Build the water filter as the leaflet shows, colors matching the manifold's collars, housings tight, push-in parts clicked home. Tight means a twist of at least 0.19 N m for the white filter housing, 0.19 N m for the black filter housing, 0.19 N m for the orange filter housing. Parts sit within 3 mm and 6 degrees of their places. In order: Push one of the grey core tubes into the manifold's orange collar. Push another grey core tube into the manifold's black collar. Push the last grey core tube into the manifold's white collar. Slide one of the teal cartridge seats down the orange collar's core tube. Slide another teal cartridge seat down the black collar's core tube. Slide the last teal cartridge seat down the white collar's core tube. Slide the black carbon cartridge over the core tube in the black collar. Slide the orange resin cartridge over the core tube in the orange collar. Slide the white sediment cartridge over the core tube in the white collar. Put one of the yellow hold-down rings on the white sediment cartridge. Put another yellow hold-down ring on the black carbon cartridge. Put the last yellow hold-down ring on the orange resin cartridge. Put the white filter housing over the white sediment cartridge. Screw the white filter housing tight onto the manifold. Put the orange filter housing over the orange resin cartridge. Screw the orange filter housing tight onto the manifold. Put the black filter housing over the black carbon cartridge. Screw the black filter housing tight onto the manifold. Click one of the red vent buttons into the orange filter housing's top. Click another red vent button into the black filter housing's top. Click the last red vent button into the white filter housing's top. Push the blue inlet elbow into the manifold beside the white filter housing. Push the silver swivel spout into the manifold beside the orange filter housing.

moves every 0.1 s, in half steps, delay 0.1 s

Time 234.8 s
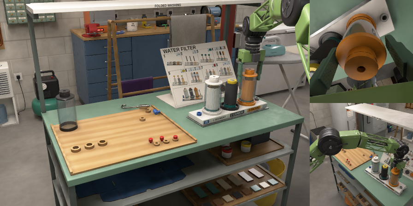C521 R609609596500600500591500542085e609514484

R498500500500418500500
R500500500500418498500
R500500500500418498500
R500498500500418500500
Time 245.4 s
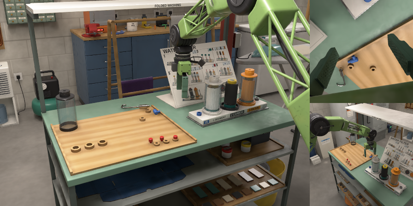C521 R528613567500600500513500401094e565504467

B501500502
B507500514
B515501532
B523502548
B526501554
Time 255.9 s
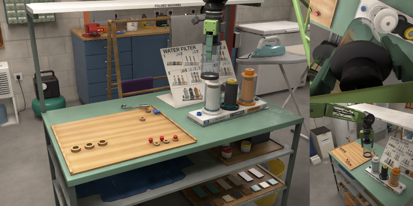C521 R556569552500600500536500593073e585475444

R554474512500464500500
R552482521500464500500
R549488529500464500500
R547504543500464498500
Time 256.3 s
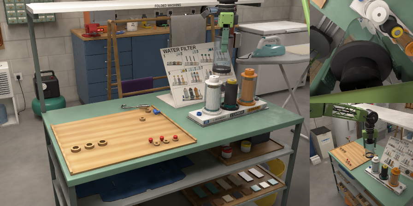C521 R569563555500600500506500600073e591475445

R546518551500464498500
R543532564500464500500
R542542576500464500500
R539548580500464500500
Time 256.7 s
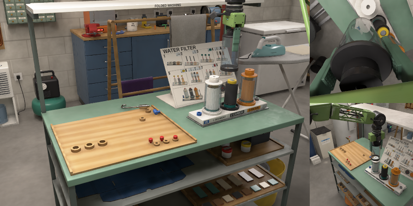C521 R579567567500600500479501598073e594483458

R536550575502466500500
R528548555502474500500
R516544533502484500500
R505524513
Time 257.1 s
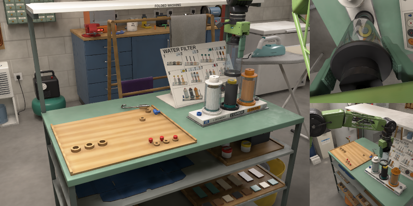C521 R585577580500600500459501591073e596491468

R502508504
hold
hold
R500508498
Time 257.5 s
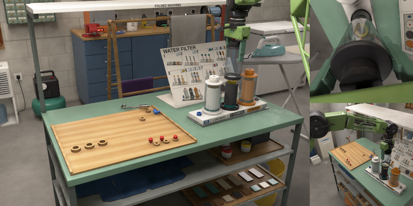C521 R586580582500600500456500590073e597492470

R498518498
R498530500
R500538502
R502552500
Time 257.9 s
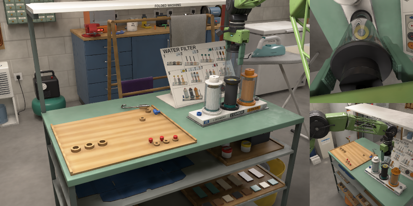C521 R586585582500600500456500590073e596493470

R500562500
R500568500
R500570500
R500568500
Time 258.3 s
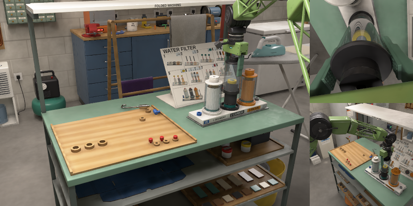C521 R586601582500600500456500590073e596497475

R500564500
R500550498
R500534500
R500520500
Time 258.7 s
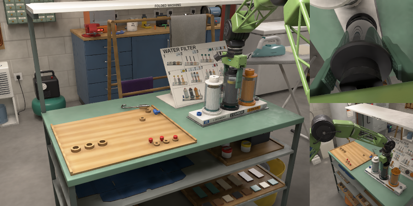C521 R586612582500600500456500590073e596500478

R500514500
R500506500
hold
hold
R500504498500534500500
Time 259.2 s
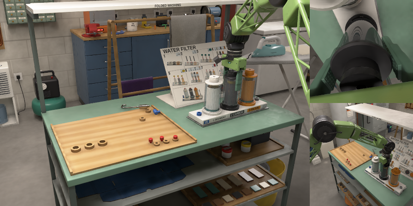C521 R586613582500600500456500590073e596500478

R500504498500568500500
R500504498500580500500
R500504500500582500500
R500504500500582500500
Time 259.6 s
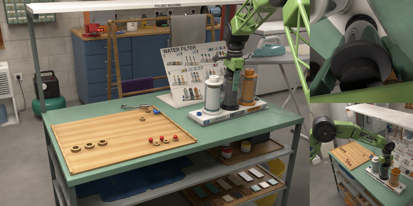C521 R586613582500600500494500600073e596500478

R500504500500582500500
R500504498500582500500
R500504498500582500500
R500504500500582500500
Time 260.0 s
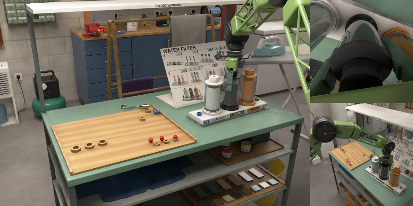C521 R586614582500600500551500586073e596500479

R500504500500582500500
R500504500500584500500
R500504500500584500500
R500504500502582500500
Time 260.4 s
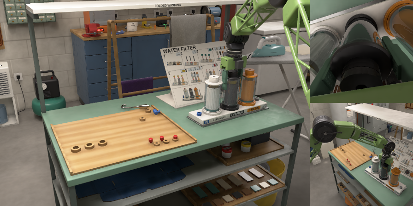C521 R586614582500600500594500534073e596501479

R500504500502582500500
R500504500502582500500
R500504500502582500500
R500504500502582500500
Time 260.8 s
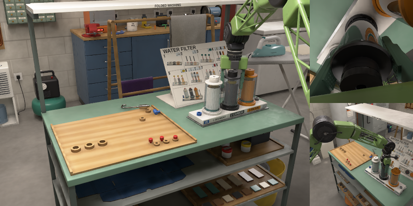C521 R586614582500600500597500475073e596501479

R500504500502582500500
R502504500500582500500
R502504500500584498500
R500504500500584498500
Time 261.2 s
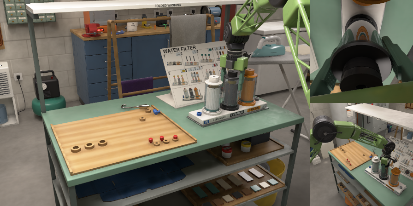C521 R586614582500600500571500430073e596501479

R500504498500582498500
R500504498500582498500
R502504500500582498500
R502504500500582498500
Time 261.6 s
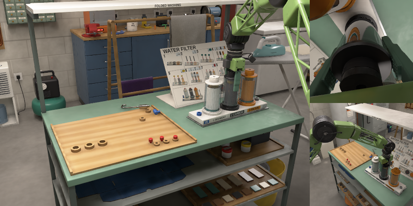C521 R586614582500600500510500401073e596501479

R502504500500582498500
R500504498500582498500
R500504498500582498500
R502504498500582498500
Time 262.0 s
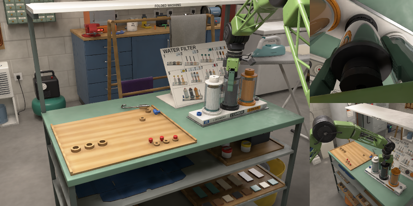C521 R586614582500600500459500409073e596500479

R502504500500584498500
R502506500500582498512
R500506498500556498500
hold
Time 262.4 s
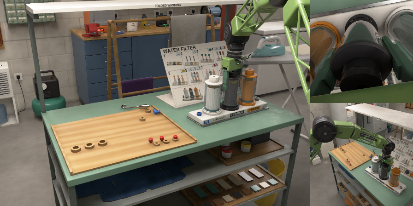C521 R586614582500600500414500449074e596501479

R500498500500504500500
R502498502500498500500
R500500502500472500500
R498500500500440500500
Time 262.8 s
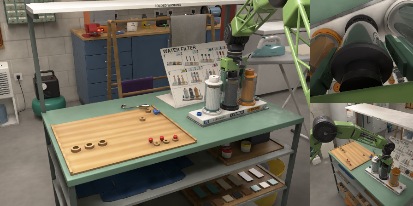C521 R586615582500600500411500455085e596501479

R500500500500420500500
R502500500500416500500
R500500500500416500500
R500500500500418500500
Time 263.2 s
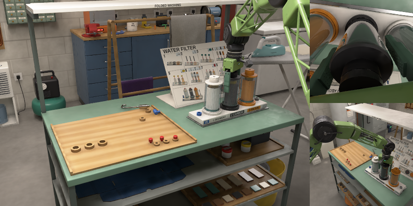C521 R586615582500600500444500417085e596501479

R500500500500418500500
R500500500500416500500
R500500500500416500500
R500500500500418500500
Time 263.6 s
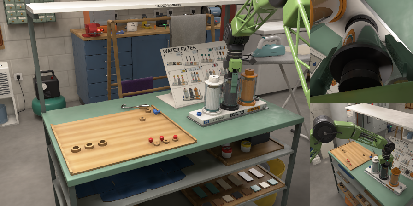C521 R586615582500600500510500401085e596501479

R500500500500418500500
R500500500500416500500
R500500500500416500500
R500500500500418500500
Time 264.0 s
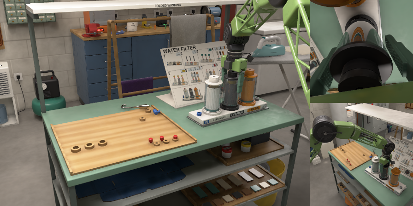C521 R586615582500600500566500425085e596501479

R500500500500418498500
R500500500500416498500
R500500500498416500500
R500500500498418500500
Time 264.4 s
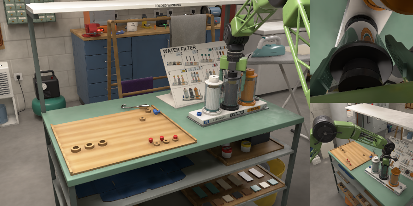C521 R586615582500600500595500470085e596501479

R500500500500418500500
R500500500500416500500
R500500500500416500500
R500500500500418500500
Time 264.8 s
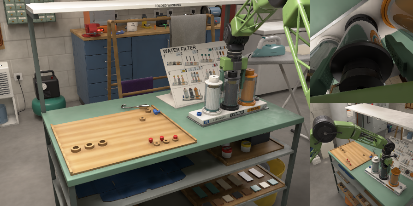C521 R586615582500600500595500531085e596501479

R500498500500418500500
R500500500500416500500
R500502500500416500500
R500500500500418500500
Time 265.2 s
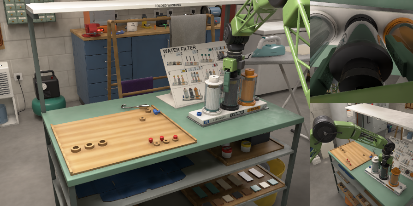C521 R586615582500600500553500585085e596501479

R500500500500418500500
R500500500500416500500
R500500500500416500500
R500500500500420500500
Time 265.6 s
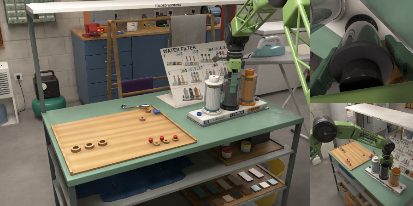C521 R586615582500600500494500600085e596501479

R500500500500446500500
R500500500500478500500
hold
R500500500500500500476
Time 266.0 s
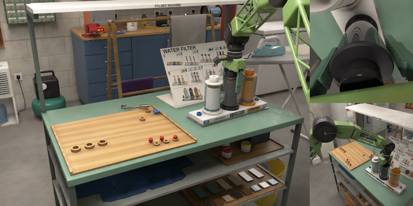C521 R586615582500600500462500593085e596501479

hold
hold
hold
hold
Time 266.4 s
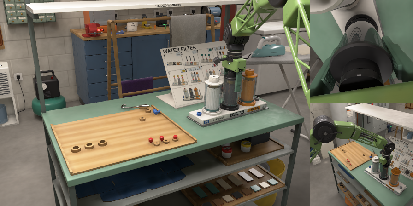C521 R586615582500600500462500593073e596501479

hold
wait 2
R500500500500534500500
R500500500500570500500
R500500500500582500500
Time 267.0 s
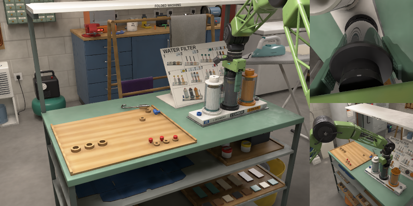C521 R586615582500600500471500596073e596501479

R500500498500582500500
R500500500500584500500
R500500500500584500500
R500500500500584500500
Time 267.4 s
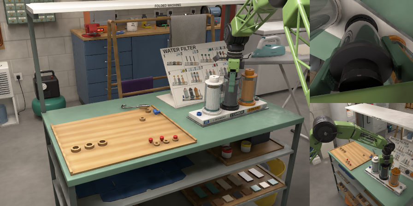C521 R586615582500600500532500595073e596501479

R500500500500584500500
R500500500500582500500
R500500500500582500500
R500500500500584500500
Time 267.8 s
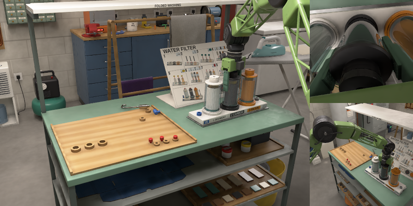C521 R586615582500600500581500558073e596501479

R500500500500584500500
R500500500500584500500
R500500500500584500500
R500500500500582500500
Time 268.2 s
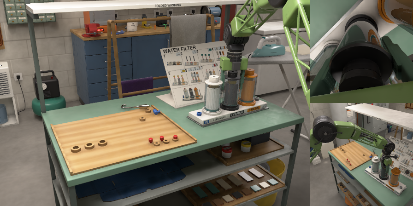C521 R586615582500600500600500500073e596501479

R500500500500582500500
R500500500500584500500
R500500500500584500500
R500500500500584500500
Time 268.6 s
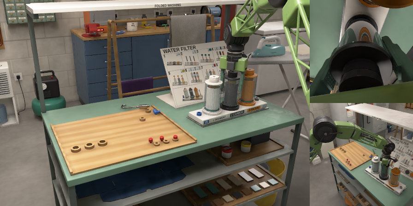C521 R586615582500600500581500442073e596501479

R500500500500582500500
R502500500500582500500
R502500500500584500500
R500500500500584500500
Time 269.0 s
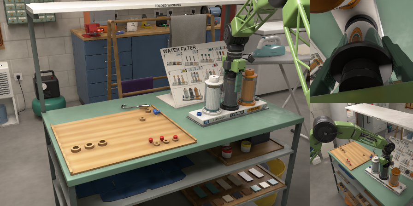C521 R586615582500600500525500403073e596501479

R500500500500584500500
R500500500500584500500
R502500500500582500500
R502500500500582500500
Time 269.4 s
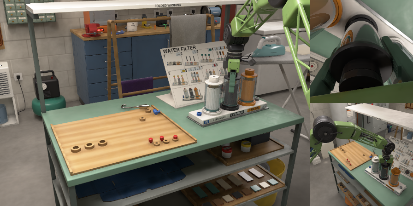C521 R586615582500600500471500404073e596501479

R500500500500584500500
R500500498500584500500
R500500498500578500512
R502500500500548500500
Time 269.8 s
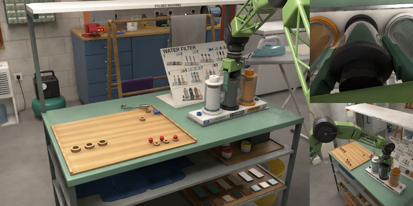C521 R586615582500600500421500439073e596501479

R502500500500518500500
R500500500
R498500498500494500500
R500500500500464500500
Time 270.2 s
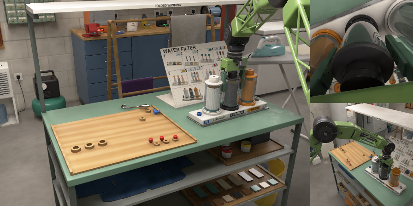C521 R586615582500600500409500458085e596501479

R500500500500434500500
R500500500500420500500
R500500500500416500500
R500500500500416500500
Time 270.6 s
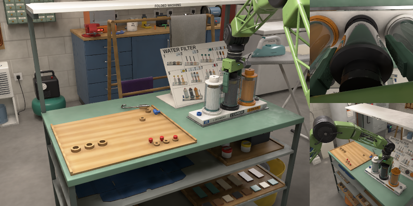C521 R586615582500600500433500426085e596501479

R500500500500416500500
R500500500500418500500
R500500500500418500500
R500500500500416500500
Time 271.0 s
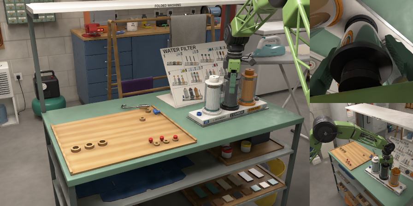C521 R586615582500600500497500400085e596501479

R500498500500416500500
R500500500500418500500
R500500500500418500500
R500500500500416500500
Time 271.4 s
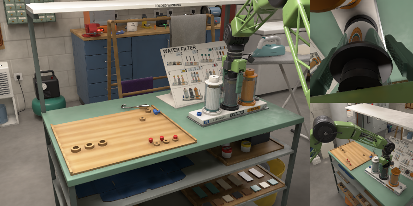C521 R586615582500600500549500413085e596501479

R500500500500416500500
R500500500500418500500
R500500500500418500500
R500500500500416498500
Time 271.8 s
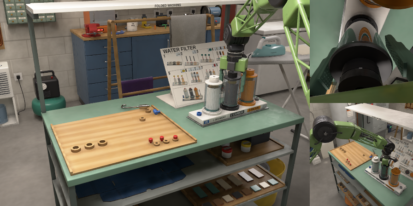C521 R586615582500600500593500464085e596501479

R500500500500416498500
R500500500500416500500
R500500500500418500500
R500500500500418500500
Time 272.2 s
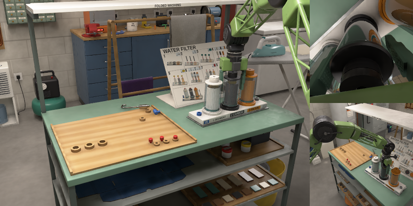C521 R586615582500600500597500526085e596501479

R500500500498416500500
R502500500498416500500
R500500500500418500500
R500500500500418500500
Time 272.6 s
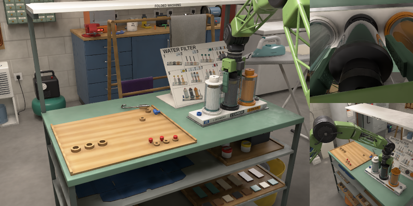C521 R586615582500600500569500572085e596501479

R500500500500416500500
R500500500500416500500
R500500500500418500500
R500500500500418500500
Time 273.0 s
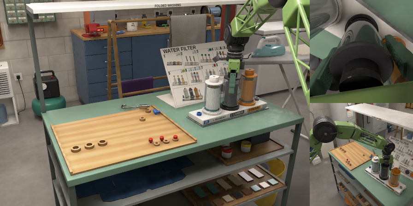C521 R586615582500600500507500600085e596501479

R500500500500422500500
R500500500500450500500
hold
hold
